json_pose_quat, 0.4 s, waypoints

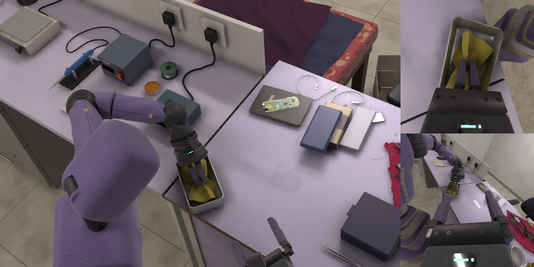R 345 -64 282, -17 98 -7, 89 19 42, 68. L 256 248 30, 16 -56 -81, -96 -28 0, 7. Camera 299 -499 1142, -2 63 -78, 98 -14 -13
{"right": {"position": [0.345, -0.064, 0.282], "rotation": [0.414, -0.337, -0.650, -0.542], "gripper": 0.068}, "left": {"position": [0.256, 0.248, 0.030], "rotation": [0.186, 0.761, -0.570, 0.246], "gripper": 0.007}}

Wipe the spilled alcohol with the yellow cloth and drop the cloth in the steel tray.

{"right": {"position": [0.345, -0.064, 0.281], "rotation": [0.414, -0.336, -0.649, -0.542]}, "left": {"rotation": [0.186, 0.761, -0.571, 0.246], "gripper": 0.035}}
